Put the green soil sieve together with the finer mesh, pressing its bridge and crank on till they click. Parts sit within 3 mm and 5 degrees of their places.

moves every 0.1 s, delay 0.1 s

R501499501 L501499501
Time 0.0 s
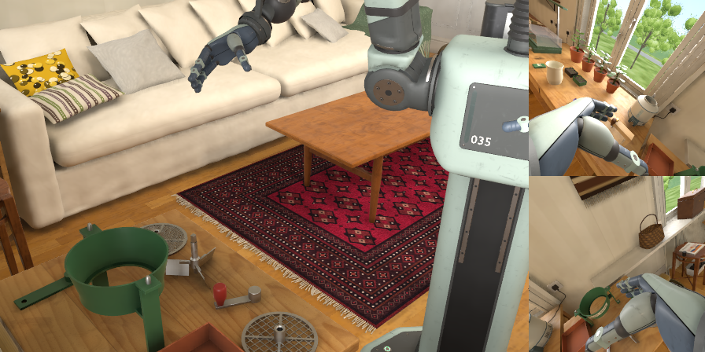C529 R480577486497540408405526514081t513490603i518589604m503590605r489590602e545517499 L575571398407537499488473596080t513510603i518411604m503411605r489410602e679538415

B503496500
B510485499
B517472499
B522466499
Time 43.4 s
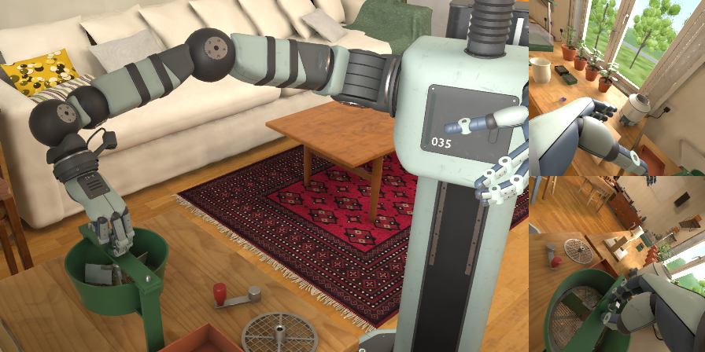C529 R444626426502600498573497431017t512523604i519553605m505551605r492537547e475570490 L557571396407537500489473596080t513510603i518411604m503411605r489410602e661538413

hold
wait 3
R502500500
R502502500
R502504500
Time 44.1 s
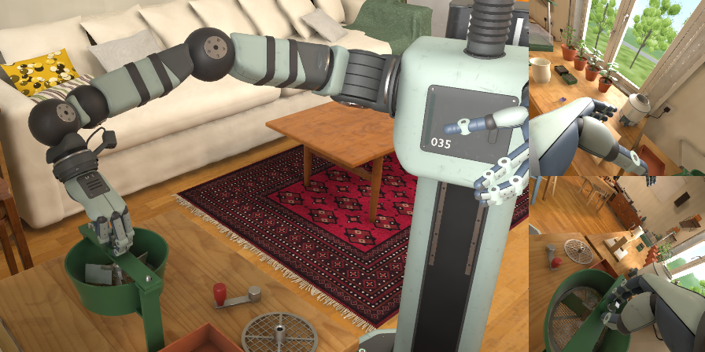C529 R444626426503600499573497431017t512523604i519553605m505552605r492537547e475570490 L557571396407538500489473596080t513510603i518411604m503411605r489410602e661538413

R502506501
R502508501
R501510501
R501512501t502514496
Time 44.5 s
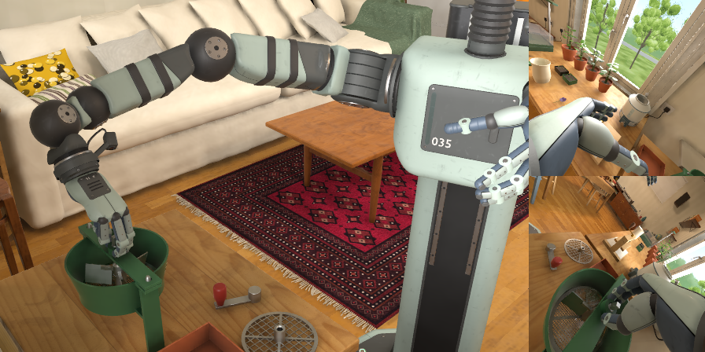C529 R444626426502600498573497431017t511523604i519552605m505551605r492537547e475570490 L557571396407537500489473596080t513510603i518411604m503411605r489410602e661538413

R501514501m500494497
R501517501
R501518501
R501520501
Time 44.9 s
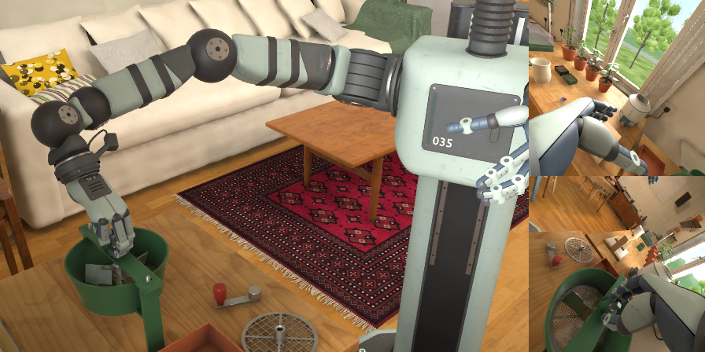C529 R444627426501600498573498431017t512522604i519552605m505551604r492537547e475571489 L558571396407537500489473596080t513510603i518411604m503411605r489410602e661538413

R499501499500500500500
hold
hold
hold
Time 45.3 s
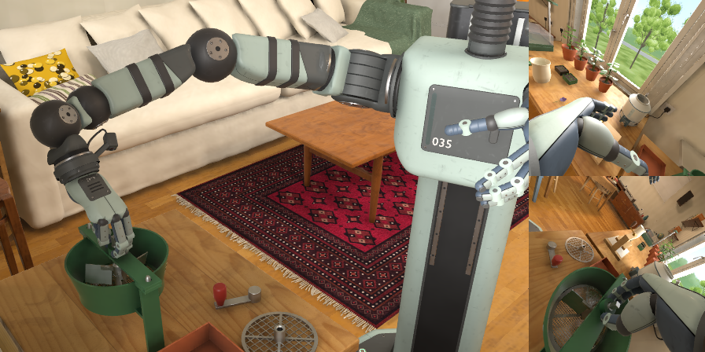C529 R443626426500600499573499432017t513522604i520552605m505550604r492537547e476570489 L557572396407538500489473596080t513510603i518411604m503411605r489410602e661538413

hold
hold
R500501500t501512497i499493498
Rt501505499i500497499m500498499
Rt500499500i499500500m500501500
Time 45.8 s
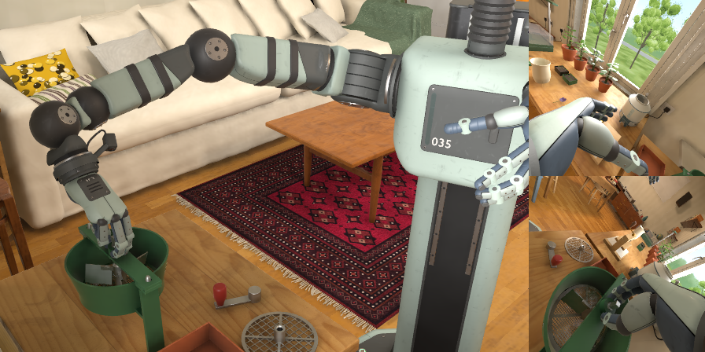C529 R443627426501600498573498432017t513522604i520553605m505550604r492537547e476570489 L557571396407537500489473596080t513510603i518411604m503411605r489410602e661538413

R501500501i500501500
Rt499499500m500501500
Ri500501500m500501500
Rt500498500i500502500m500502500
R501491501t499493500i499507500m500507500r500499501
R503480501t500496501i500503500m500504501r500498504
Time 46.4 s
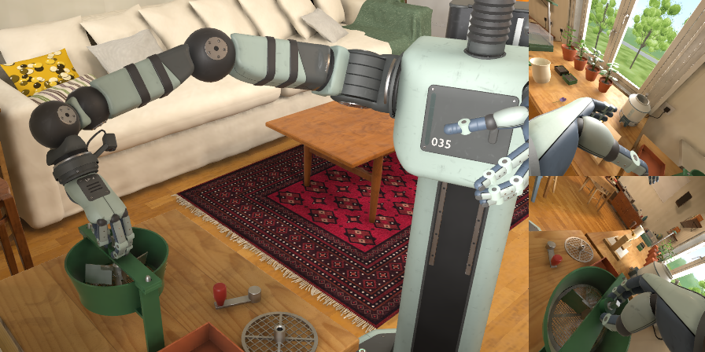C529 R443627426501600498573498432020t513521604i520555606m505552604r492537547e476570489 L557571396407538500489473596080t513510603i518411604m503411605r489410602e661538413

R512474503499500500500t500496501i500504500m500506501r500499504
R524476508498500499500i500501500r500499505
R537490512496500499500t500496500i500505500m500507500r500499504
R547508516495500499500t500500499i500501500m500502500r500499504
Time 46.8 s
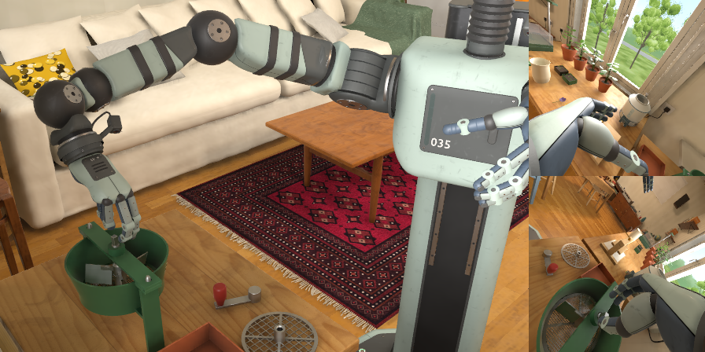C529 R447618428501600497573497431031t512516605i520560606m505559605r492535551e477561493 L557571396407538500489473596080t513510603i518411604m503411605r489410602e661538413

R549520518495500498500t500497500i500503500m500504500
R548525519496501498500t500499500i500501500m500501500
R547528518496501498500t500495500i500504500m500505500
R546529517495500498500t500499500i500501500m500501500e510487498
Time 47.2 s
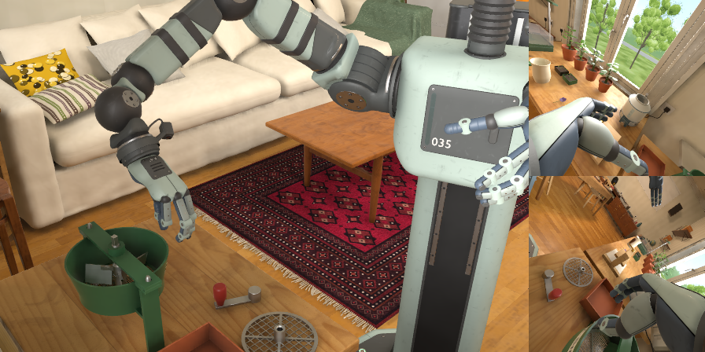C529 R467624435503599489572490431037t512513604i520563606m505563605r492534555e486544496 L557571396407538500489473596080t513510603i518411604m503411605r489410602e661538413

R544530517495500498500t500497500i500504500m500504500e505495498
R541531516496501499500t501500500i500501500m500501500e501501495
R536530514497501499500t500499500i500503500m500502500
R531527512497500499500m500501500
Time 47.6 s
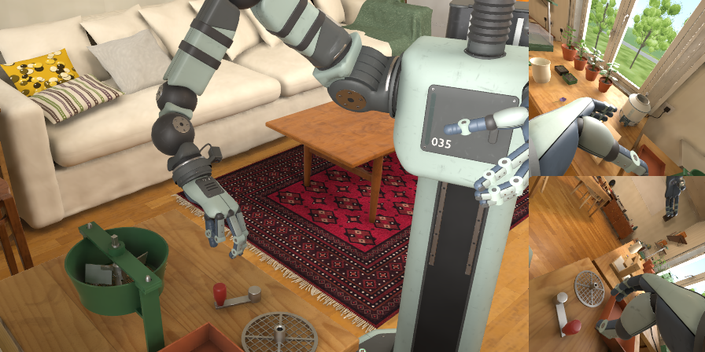C529 R485637442505598482570484431043t512511604i520566606m505567605r492534555e489540495 L557572396407538500489473596080t513510603i518411604m503411605r489410602e661538413

R521524509497500499500
R513521506498500499500m500501500 L501500501
R507515503
R503510501
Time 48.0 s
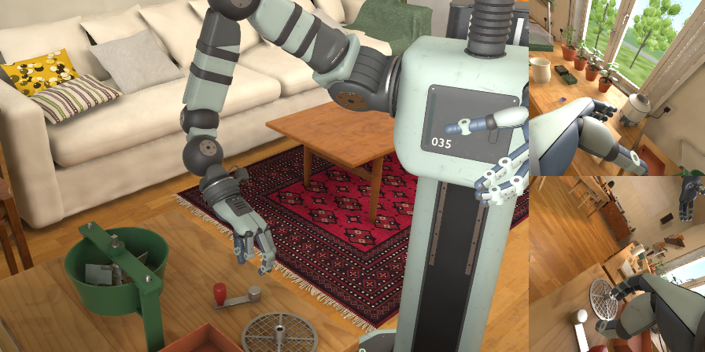C529 R494647445506597478570480431045t512511604i520568606m505567605r492534555e486545493 L557571396407538500489473596080t513510603i518411604m503411605r489410602e661538413

hold
R501501500
hold
hold
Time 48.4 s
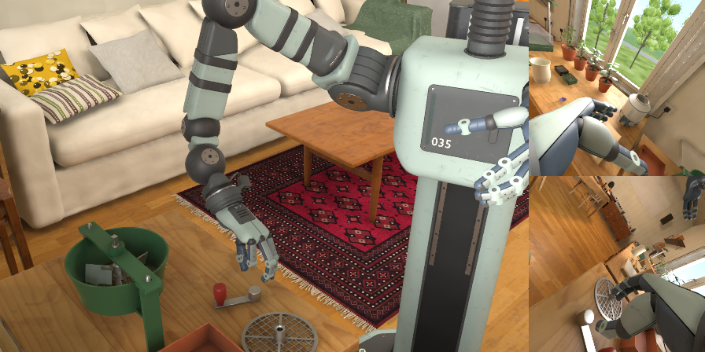C529 R496651445507597478570480431045t512511604i520568606m505568605r492534555e485548492 L557572396407538500489473596080t513510603i518411604m503411605r489410602e661538413

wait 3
R500499501
hold
R500499500
hold
hold
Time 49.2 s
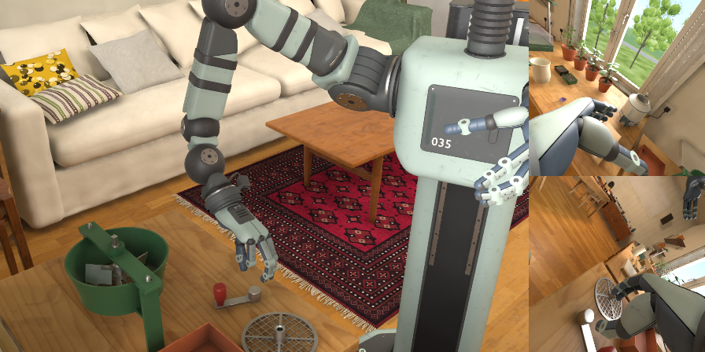C529 R495651445507597478570480431045t512511604i520568606m505568605r492534555e485548492 L557572396407538500489473596080t513510603i518411604m503411605r489410602e661538413

hold
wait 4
R500508503t500501500i500499500m500499500
R499517504499501501500t500504500i500496500m500496500
R499521504i500498500m500498500
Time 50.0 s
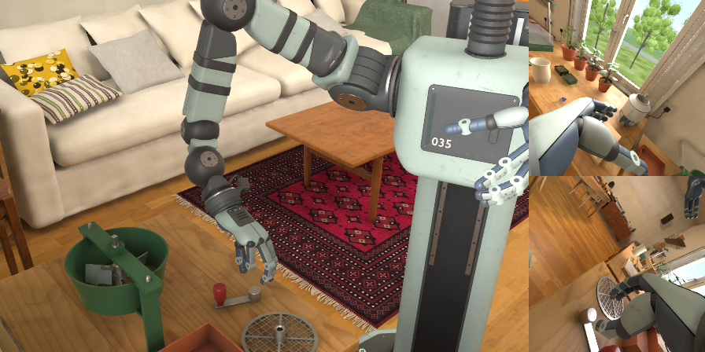C529 R495654446506597478570480431044t513511604i520568606m505568605r492534555e484549492 L557572396407537500489473596080t513510603i518411604m503411605r489410602e661538413

R500520503t501509499i500496499m500496499r500500498
R500517502t500502500i500498500m500498500r500500501
R501512501t500503500i500495500m500495500r500500501
R501505500t499503500i500496500r500500501
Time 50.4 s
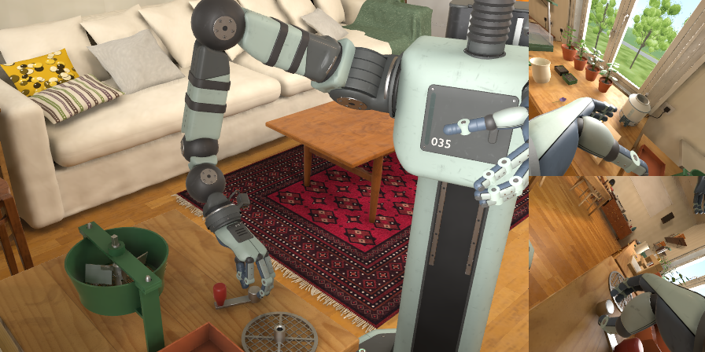C529 R495661447506597477569480431034t513517604i520564605m505564605r492534554e480557490 L557572396407538500489473596080t513510603i518411604m503411605r489410602e661538413

Rt500503500i500495500m500495500
Rt500503500i500495500m500495500
Rt500503500i500495500m500495500
Rt500503500i500495500m500495500
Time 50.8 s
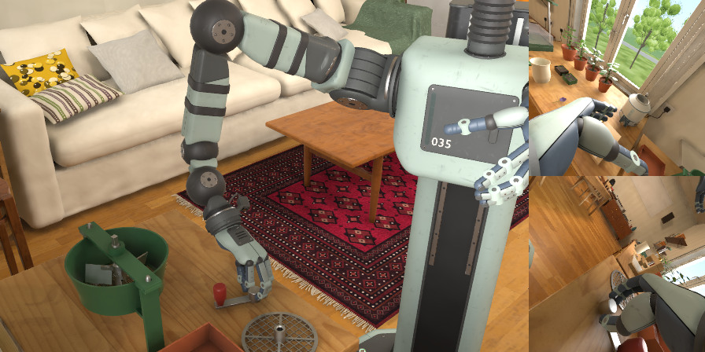C529 R495663447506597477569480431026t513520604i520558605m505558605r492534556e480558490 L557572396407538500489473596080t513510603i518411604m503411605r489410602e661538413

Rt500504500i500495500m500495500
Ri500495500m500495500
Rt500499500m500495500
Rt500503499i500498499m500499499
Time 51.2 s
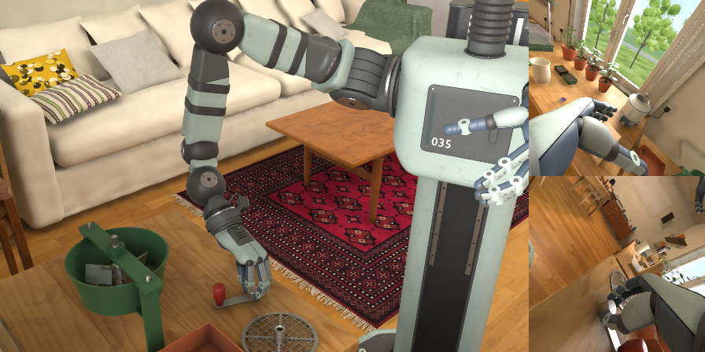C529 R495663447506597477569480431019t513522604i520553606m505553606r492534555e480558490 L557572396407538500489473596080t513510603i518411604m503411605r489410602e661538413

Rt501510497i499497498m500498498r500500498
Rt502516496i499495498m500496497
Rr500500497
Rt501513497i499493498m500494498
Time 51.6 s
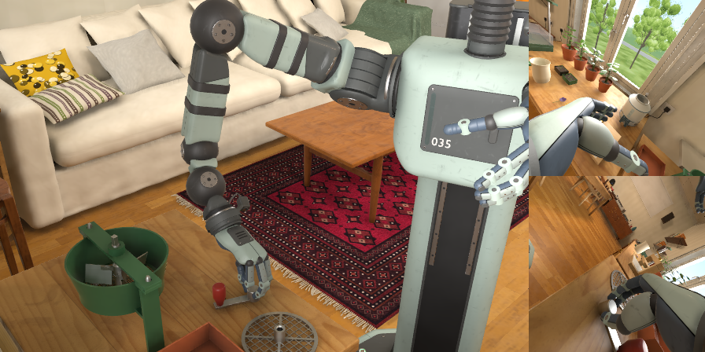C529 R495663447506597477569480431016t513524604i520552605m505552605r492534554e480558490 L557572396407538500489473596080t513510603i518411604m503411605r489410602e661538413

Rr500500498
R501497501r500500498
R501488501499502500500r500500498
R501476500499505500500
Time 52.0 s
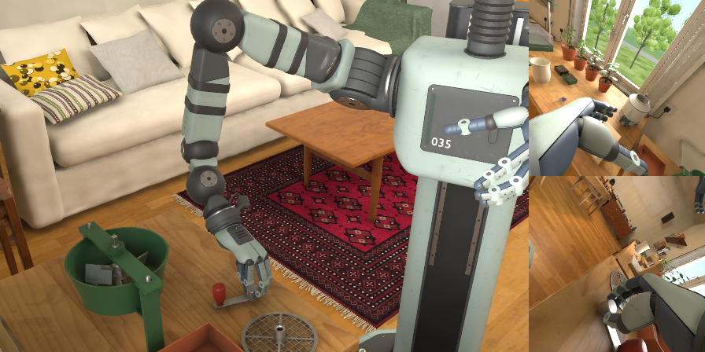C529 R495662447506597477569479431016t513524604i520552605m505552605r492534551e480558490 L557572396407538500489473596080t513510603i518411604m503411605r489410602e661538413

R499462499500510500500r500500498
R496452498500514500500
R491448497500516500500
R485448495500517500500r500501498
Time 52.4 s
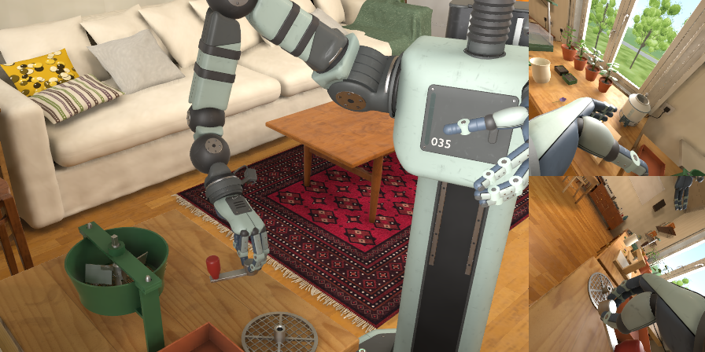C529 R493645446502597476556479420016t513524604i520552605m505552605r492534549e486544496 L557572396407538500489473596080t513510603i518411604m503411605r489410602e661538413

R479452492500518500500
R474455490500518500500e530474500
R468459489500518500500e529481484
R464463486500517500500r500501499e522488486
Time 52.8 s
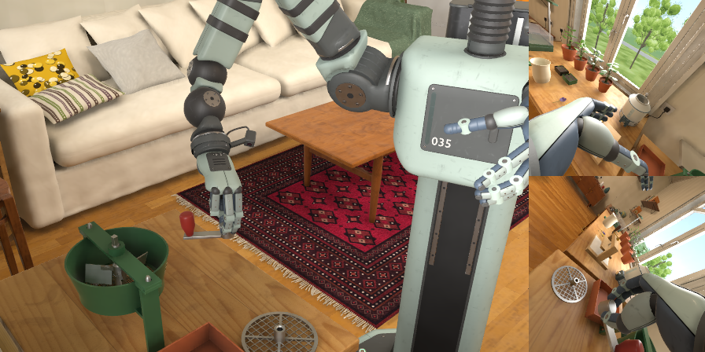C529 R484627443496597476536479409016t513524604i520552605m505552605r492535547e499530501 L557571396407538500489473596080t513510603i518411604m503411605r489410602e661538413

R460469484500517500500
R457474485500518500500
R455479485499518500500
R455485484499517500500
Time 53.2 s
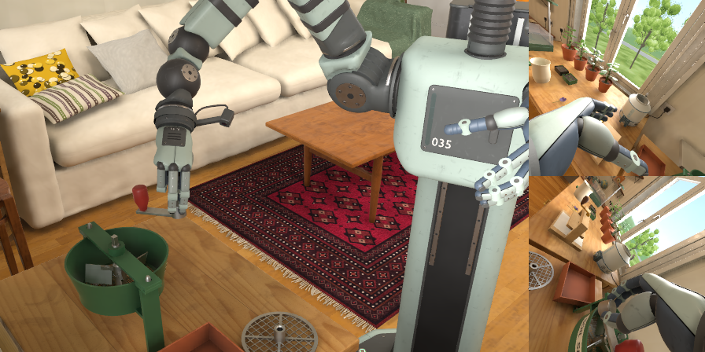C529 R463612435489597479508480402016t513524604i520552605m505552605r492536547e506526497 L557572396407538500489473596080t513510603i518411604m503411605r489410602e661538413

R460493485500515500500
R467498488500513500500
R476504491499510501500
R485509495500507501500
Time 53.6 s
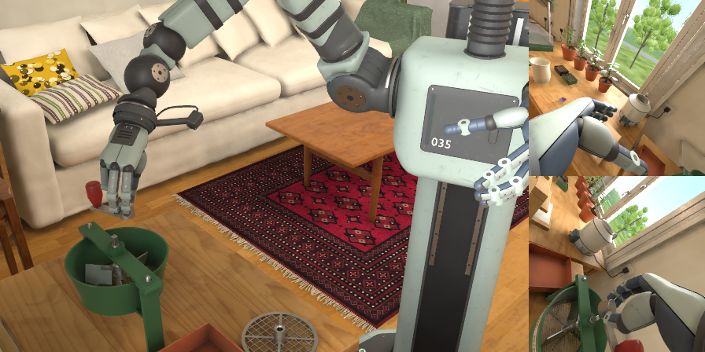C529 R447610429485597481487479403016t513524604i520552605m505552605r492536547e502529493 L557572396407538500489473596080t513510603i518411604m503411605r489410602e661538413

R494509498
R499506500
R501503501
hold
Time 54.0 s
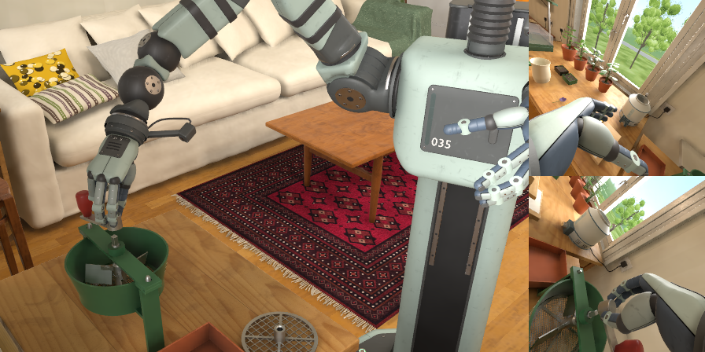C529 R443613428484597482483479404016t513524604i520552605m505552605r492536547e500532491 L557572396407538500489473596080t513510603i518411604m503411605r489410602e661538413

hold
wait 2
R501500500501501501500
R501501500503502502500
R501503499505503503500
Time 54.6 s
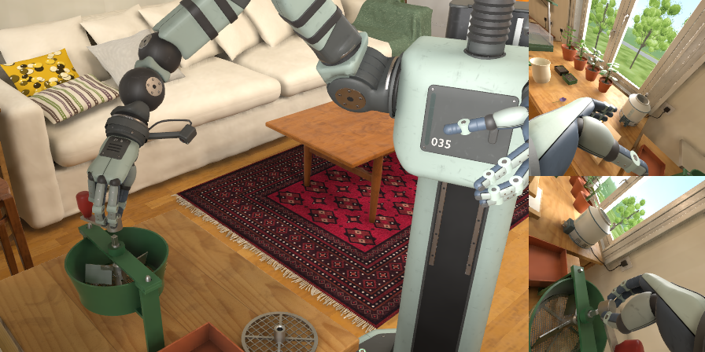C529 R443614428483597483482480404016t513524604i520552605m505552605r492536547e500532490 L557572396407538500489473596080t513510603i518411604m503411605r489410602e661538413

R500503499505504503500
R500503499504503503500
R501503500503501502500
R501503500
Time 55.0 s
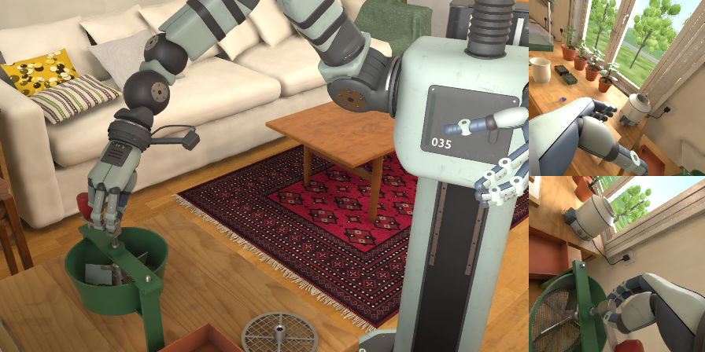C529 R443616427479597491479486403016t513524604i520552605m505552605r492536547e503532486 L557572396407538500489473596080t513510603i518411604m503411605r489410602e661538413

R501504501
R501504501
R501504501500501500500
R501504500
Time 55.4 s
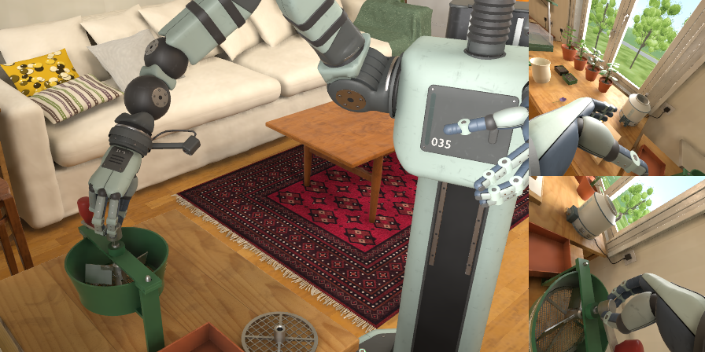C529 R443618428478597491479487403016t513524604i520552605m505552605r492536547e503532485 L557572396407538500489473596080t513510603i518411604m503411605r489410602e661538413

R501504500
R501504501
R501504501
R501504501
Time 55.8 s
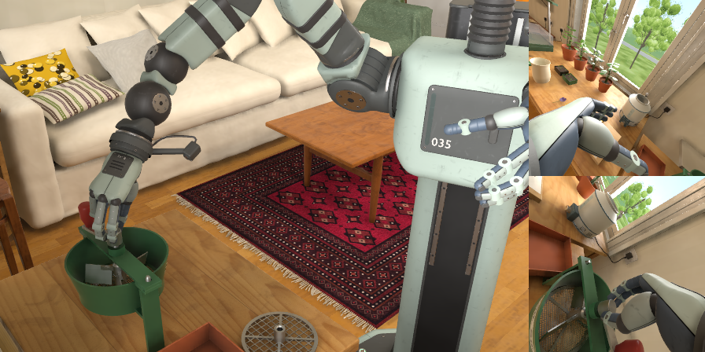C529 R443620427478597492478487403016t513524604i520552605m505552605r492536547e502533484 L557572396407538500489473596080t513510603i518411604m503411605r489410602e661538413

R501503501
R501504501
hold
R501499501
